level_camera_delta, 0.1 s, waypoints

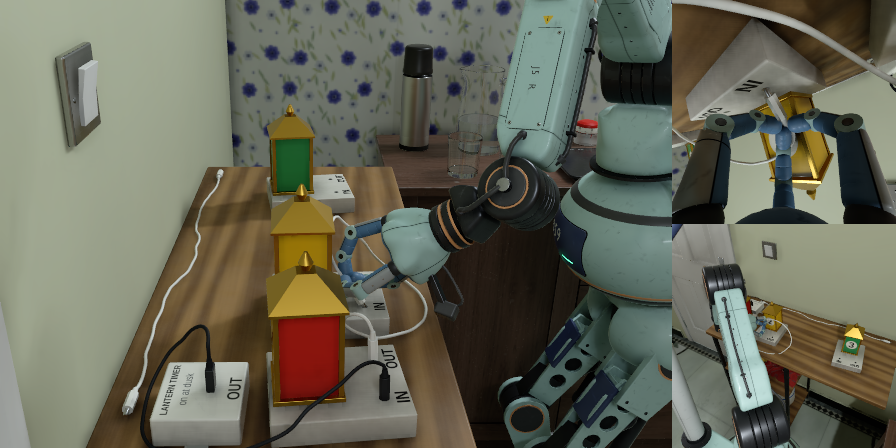R 12 426 804, -78 57 27, -62 -64 -46, 3, tips 0 -11 132, 12 7 133, -4 1 133. Base. Camera 493, 0 40 92, 100 -1 0

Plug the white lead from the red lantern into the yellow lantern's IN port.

R504501500492504485497t500501499i495498498m505498497 B500500500
